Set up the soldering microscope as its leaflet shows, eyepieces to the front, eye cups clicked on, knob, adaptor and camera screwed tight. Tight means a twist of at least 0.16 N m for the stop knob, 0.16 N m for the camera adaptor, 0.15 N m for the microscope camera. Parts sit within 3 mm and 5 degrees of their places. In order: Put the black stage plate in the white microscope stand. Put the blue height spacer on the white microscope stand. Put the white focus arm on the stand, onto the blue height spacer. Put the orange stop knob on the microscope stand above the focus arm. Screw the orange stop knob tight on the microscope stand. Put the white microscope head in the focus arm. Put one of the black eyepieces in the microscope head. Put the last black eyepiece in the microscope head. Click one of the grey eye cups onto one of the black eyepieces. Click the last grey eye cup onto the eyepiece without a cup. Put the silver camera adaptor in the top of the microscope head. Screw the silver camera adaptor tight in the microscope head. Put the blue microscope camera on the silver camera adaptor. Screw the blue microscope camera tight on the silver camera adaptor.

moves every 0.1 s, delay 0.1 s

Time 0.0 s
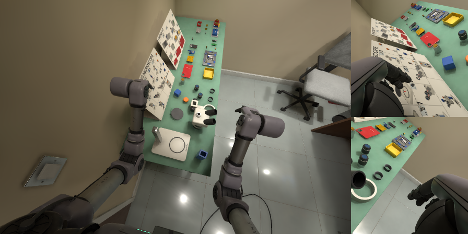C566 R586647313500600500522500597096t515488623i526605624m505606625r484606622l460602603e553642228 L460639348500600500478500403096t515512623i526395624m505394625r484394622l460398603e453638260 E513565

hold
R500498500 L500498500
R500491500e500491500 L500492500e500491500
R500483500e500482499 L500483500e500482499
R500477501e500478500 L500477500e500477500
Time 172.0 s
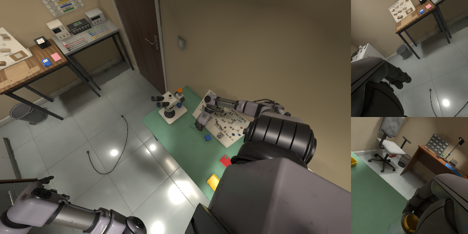C566 R548713331495598481444482419027t514526624i522569625m505568625r488564621l468564609e601623314 L380642235500600500584500446096t515512623i526395624m505394625r484394622l460398603e460641199 E443566

R464471533500496500500
R465470532500496500500t503514497i499490498
R466469531501496499500
R466469532501497499500
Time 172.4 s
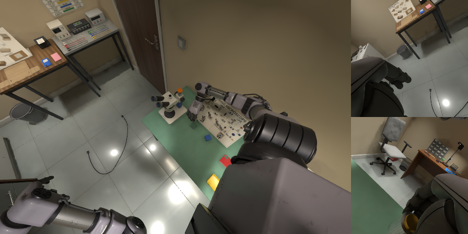C566 R533700345497598481450482416027t515526624i522569625m505568625r488564621l468564609e588625322 L380642235500600500584500446096t515512623i526395624m505394625r484394622l460398603e460641199 E443566

R467470532502498499500
R465470532503499499500
R465472532504500499500
R464475532505502499500
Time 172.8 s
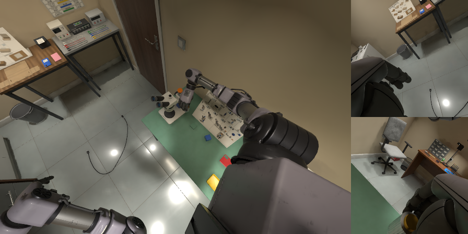C566 R518687360499599484451485414027t515527624i522569626m505568625r488564621l468564609e571626328 L380642235500600500584500446096t515512623i526395624m505394625r484394622l460398603e460641199 E443566

R462476532506504499500
R462479531507504499500
R461482529508505499500
R465488524507505499500
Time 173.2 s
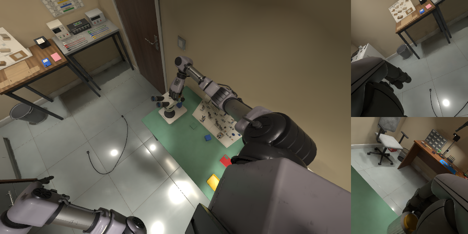C566 R502677374499600492447493416027t515527624i522569626m505568625r488564621l468564609e551622332 L380642235500600500584500446096t515512623i526395624m505394625r484394622l460398603e460641199 E443566

R471495520506504499500
R481507513505502499500
R490516506
R497514502
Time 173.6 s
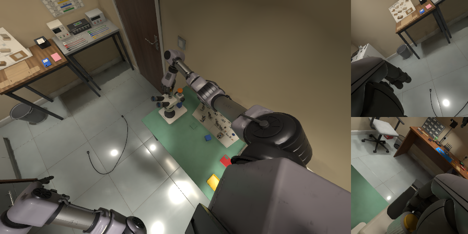C566 R491677381501600499443500418027t515527624i522569626m505568625r488564621l468564609e537618333 L380642235500600500584500446096t515512623i526395624m505394625r484394622l460398603e460641199 E443566

R499505501
hold
hold
R501504501
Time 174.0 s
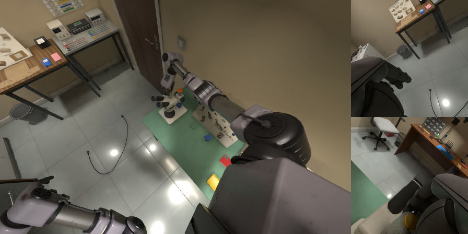C566 R490679381501600500443501418027t515527624i522569626m505568625r488564621l468564609e536618333 L380642235500600500584500446096t515512623i526395624m505394625r484394622l460398603e460641199 E443566

R501507501500501500500
R501506501
R501505501
R500504501t501514496
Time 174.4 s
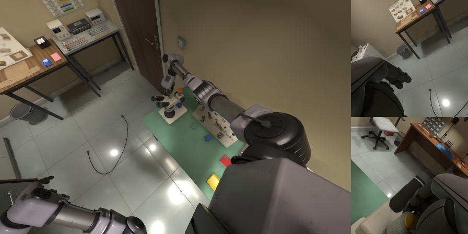C566 R491682382501600500442500418027t515527624i522569626m505568625r488564621l468564609e534617333 L380642235500600500584500446096t515512623i526395624m505394625r484394622l460398603e460641199 E443566

R499503500
R500502500
hold
hold
R500500500
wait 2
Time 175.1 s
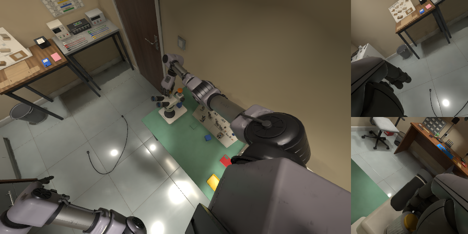C566 R491683382501600500442500418027t515527624i522569626m505568625r488564621l468564609e534617333 L380642235500600500584500446096t515512623i526395624m505394625r484394622l460398603e460641199 E443566

hold
R500500500
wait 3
R500501500500511500500t501516495i499488497m500494498
R501502501500524500500t501519494i499486496
R502502500500538500500t501521494i499485496m500492498r500499500
R501502500501548501500t502521494i499484496r500498500l500499500
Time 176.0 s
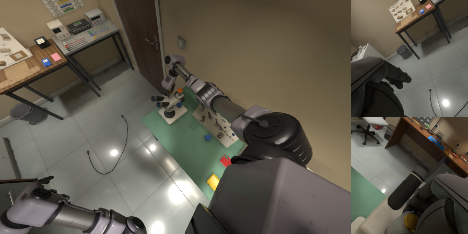C566 R491683382501600500424501435026t514527624i522569626m505568625r488564621l468564609e548624330 L380642235500600500584500446096t515512623i526395624m505394625r484394622l460398603e460641198 E443566

R502502499501552501500t503522493
R502502499500554501500t503521494
R501502499501555502500t503520494i499485496
R501502499501554502500t503519494i499486496
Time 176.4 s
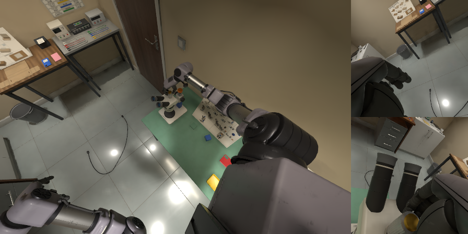C566 R491683382501600500400501507026t514527624i522569626m505568625r488562621l469563609e571632321 L380642235500600500584500446096t515512623i526395624m505394625r484394622l460398603e460641199 E443566

R501502499501553501500t502517495i499487497m500493498
R500502499501554500500t502516496
R500502499501554500500t502516496i499488497m500494498
R500502499501554500500t502515496
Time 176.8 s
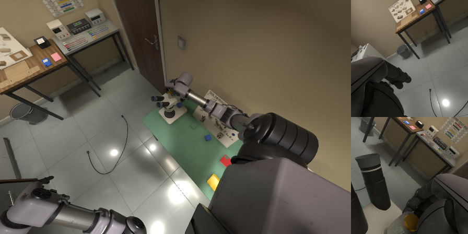C566 R491683381499600500436499577027t514527624i522569626m505568625r488562621l469563609e566643307 L380642235500600500584500446096t515512623i526395624m505394625r484394622l460398603e460641199 E443566

R500502499501555500500i499489497
R500502499501554499500t503514496m500495498
R500502499501555499500
R500502499501554499500t503516496
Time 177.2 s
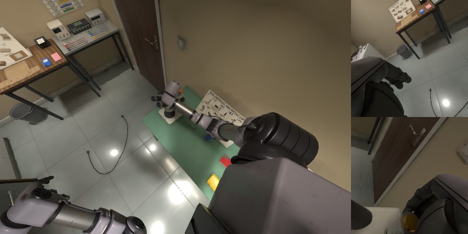C566 R491683381499600502510499599027t514526624i522568626m505567625r488562621l469563609e545646299 L380642235500600500584500446096t515512623i526395624m505394625r484394622l460398603e460641199 E443566

R499502499500555499500t503519495i499489497m500495498
R499502499500554500500t503522494i499487497m500494498
R499502499500554500500
R499501499500553499500
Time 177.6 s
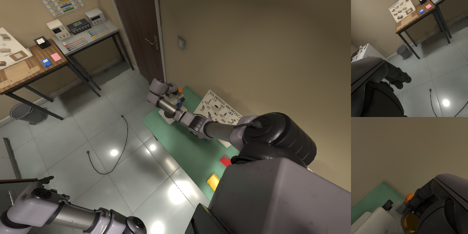C566 R491683381499600502580499561026t514526624i522568625m505567624r488562621l469563609e523637305 L380642235500600500584500446096t515512623i526395624m505394625r484394622l460398603e460641199 E443566

R499501499500545499500
R500501499500536499500t504519494
R500501499499521500500t504518495i499487496
R500501499499508500500t504517496i499488497
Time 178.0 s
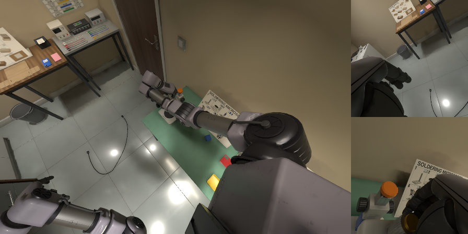C566 R490683381502600502600498505026t514527624i522569626m505568625r488562621l469563609e511623314 L380642235500600500584500446096t515512623i526395624m505394625r484394622l460398603e460641199 E443566

Rt503516496m500494498
hold
Rt502512497i499491498m500496499
R501500500499498500500t501504499i500497499m500498499
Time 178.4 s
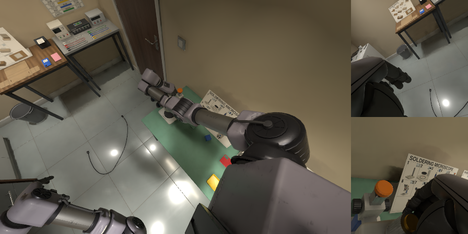C566 R490683381502600502600498501027t515526624i522569626m505567625r488562621l469563609e511623315 L380642235500600500584500446096t515512623i526395624m505394625r484394622l460398603e460641199 E443566

R501500501499497501500t500499500i500501500m500501500
R501500501499496501500r500501500l500501500
R501499500500491500500i500501500m500501500r500502500l500502500
R500500500500475500500t500500499i500501500m500501500
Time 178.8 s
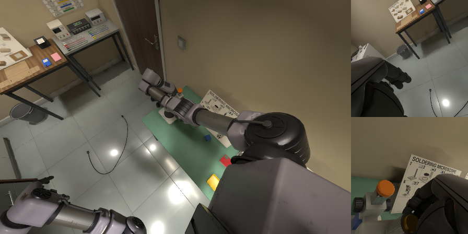C566 R491683382501600501600499509031t514524624i523570626m505569625r488563621l468564609e513625313 L380642235500600500584500446096t515512623i526395624m505394625r484394622l460398603e460641199 E443566

R500501500500458500500t500498500i500503500m500503500r500504500l499503500
R501501499500450499500t500495500i500504500m500506500r499507500l499507500
R501500499500448499500t500495500r499510500l498509500
R500500500500449500500t500497500m500502500
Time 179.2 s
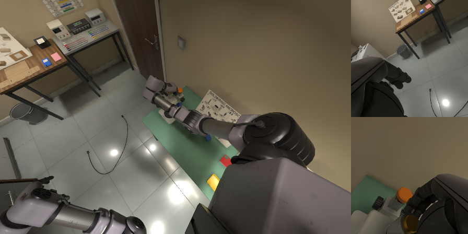C566 R491683381501600500572499570039t515520624i523574626m505574625r487570621l467571609e528640303 L380642235500600500584500446096t515512623i526395624m505394625r484394622l460398603e460641199 E443566

R500500501500449500500
R500500500500448500500
R501499500500448500500
R501499500500448501500
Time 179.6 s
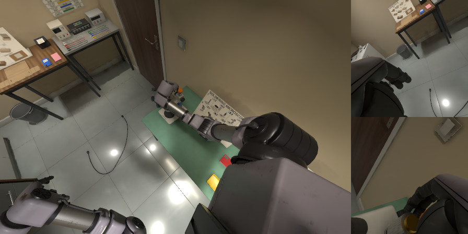C566 R491683381502600501502499600040t514519624i523574626m505574625r487574621l466574609e548646300 L380642235500600500584500446096t515512623i526395624m505394625r484394622l460398603e460641199 E443566

R500500501499450501500
R500500501499448500500
R500499500499449501500
R500499500499449501500
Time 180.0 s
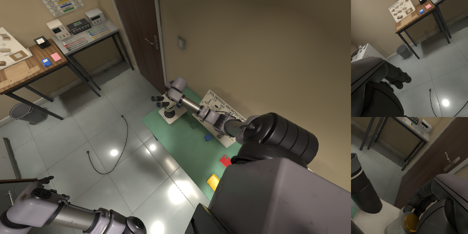C566 R491683381502600501433501574040t514519624i523574626m505574625r487574621l466574609e567641308 L380642235500600500584500446096t515512623i526395624m505394625r484394622l460398603e460641199 E443566

R500499501499449501500
R500499501499449501500
R500498502498449501500
R500499502498449500500
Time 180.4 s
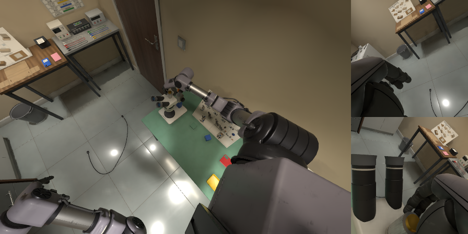C566 R491683381502600502400502507040t514519624i523574626m505574625r487574621l466574609e569632322 L380642235500600500584500446096t515512623i526395624m505394625r484394622l460398603e460641199 E443566

R499498501499449500500
R499499500499450500500
R499498500498452500500
R498498500498470500500
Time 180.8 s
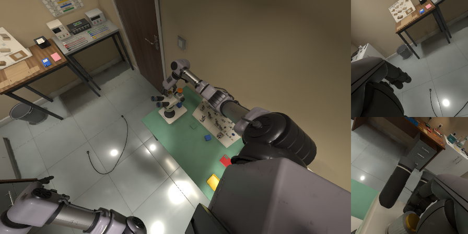C566 R491681382500600502422502438040t514519624i523574626m505574625r487574621l466574609e548623331 L380640235500600500584500446096t515512623i526395624m505394625r484394622l460398603e460639199 E443566

R499498499
R501500499499498499500
hold
hold
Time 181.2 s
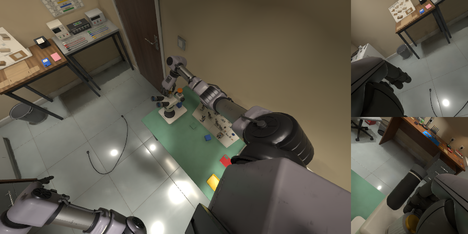C566 R490681382500600501429501430040t514519624i523574626m505574625r487574621l466574609e543621332 L380641235500600500584500446096t515512623i526395624m505394625r484394622l460398603e460639199 E443566

hold
hold
Rt501504500i500495499m500497500r500497500l501496500
Rt501505500i499494499m500496500r500496500l501494500
Ri499495500m500496501r500496500
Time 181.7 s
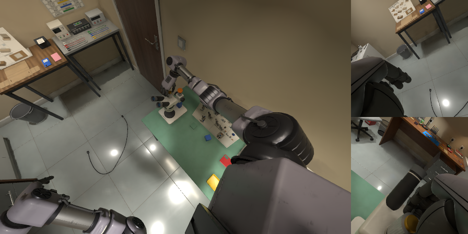C566 R491683381501600501428501430034t515522624i523570625m505572625r487572621l467571609e543622331 L380642235500600500584500446096t515512623i526395624m505394625r484394622l460398603e460641199 E443566

Rt500504500i500497500m500496500r500496500l501496500
Rt500503500i500501500m500496500r500496500
Rt500499500i500499500m500499500r500496500
Rt501512497i499493498m500497499r500496500l501497500
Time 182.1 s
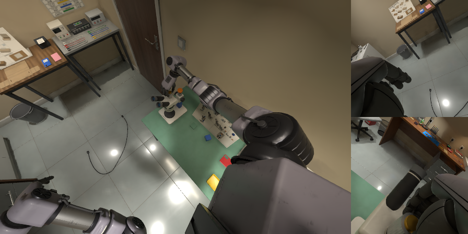C566 R491683381501600501428501430030t515524624i523570625m505569625r487567621l468567609e543622331 L380642235500600500584500446096t515512623i526395624m505394625r484394622l460398603e460641199 E443566

Rt502525492i499486496m500494497
Rt503534487i499482494m500491496
Rt503532488m500491497
R500500500500506500500t504531488i498481495m500490497r500498500l500499500
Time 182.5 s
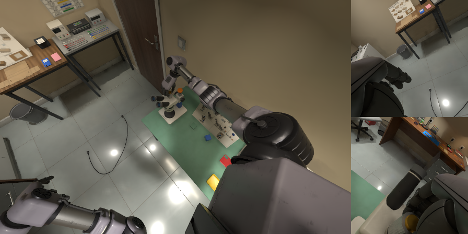C566 R491683382501600501428501430026t514527623i522568625m505568625r488564621l468564609e543622331 L380642235500600500584500446096t515512623i526395624m505394625r484394622l460398603e460641199 E443566

R499501500500517500500
R500502500501530500500t504528490i499483495
R500502500501541500500t504524492i499485496m500491498
R500502499501548500500t503520494i499487496m500492498
